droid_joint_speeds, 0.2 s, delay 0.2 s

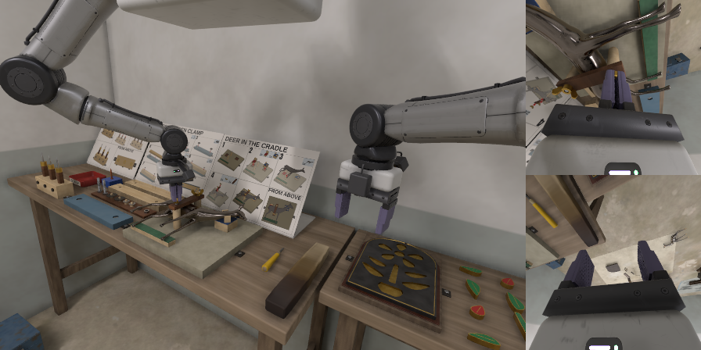R joints -34 52 -34 136 14 -78 67, 108 -265 240, 0 0 -100, -21 -98 0, 70. L joints -34 35 -25 115 13 -69 95, 130 272 134, 0 0 -100, -86 51 0, 3. Torso joints 651. Base. Camera -399 -341 467, 82 48 -31, 52 -85 6

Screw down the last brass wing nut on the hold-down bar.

[0.00, 0.00, 0.00, 0.00, 0.00, 0.00, 0.00, 0.26, 0.35, 0.32, -0.56, 0.00, 0.05, 0.09, -1.18, 1.00, 0.000, 0.000, 0.000, 0.00]
